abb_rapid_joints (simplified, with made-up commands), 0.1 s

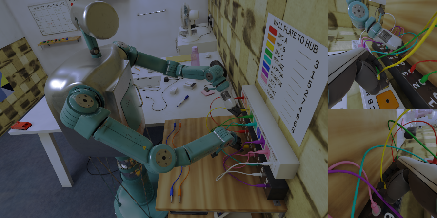R joints 53 15 -61 58 60 -35 -77, 624 -61 27, 64 -9 -76, -1 99 -12, 0, tips 17 37 107, 19 54 109, 7 43 74. L joints 60 16 -53 77 52 -56 -62, 625 39 169, 63 9 -77, 1 99 12, 0, tips 18 -38 104, 19 -54 106, 7 -44 71. Torso joints 355. Base. Camera 408 -686 778, -15 78 -60, 99 8 -15
T_ROB_R: MoveAbsJ [53.0,14.6,-61.4,58.3,60.2,-34.5,-77.3], v10, fine, tool0;
T_ROB_R: g_MoveTo 0.0;
T_ROB_R: Set_thumb [17.3,36.5,107.1];
T_ROB_R: Set_index [18.6,54.5,108.7];
T_ROB_R: Set_middle [6.7,43.2,74.2];
T_ROB_L: MoveAbsJ [59.9,16.3,-53.4,77.1,51.8,-56.5,-61.7], v10, fine, tool0;
T_ROB_L: g_MoveTo 0.0;
T_ROB_L: Set_thumb [17.8,-37.5,104.3];
T_ROB_L: Set_index [19.1,-53.8,106.1];
T_ROB_L: Set_middle [6.7,-43.7,71.4];
Set_torso [354.8];
Set_base [0.0,0.0,0.0];

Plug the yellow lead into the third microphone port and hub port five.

T_ROB_R: MoveAbsJ [53.1,14.3,-61.3,57.6,60.7,-34.5,-78.0], v30, fine, tool0;
T_ROB_R: Set_thumb [18.3,45.5,101.1];
T_ROB_R: Set_index [20.6,44.5,102.7];
T_ROB_R: Set_middle [6.7,43.2,71.2];
T_ROB_L: MoveAbsJ [60.0,16.3,-53.3,76.8,52.0,-56.4,-62.0], v20, fine, tool0;
T_ROB_L: Set_thumb [17.9,-42.1,102.3];
T_ROB_L: Set_index [20.1,-48.1,104.0];
T_ROB_L: Set_middle [6.7,-43.7,68.4];
Set_base [0.1,0.0,0.0];
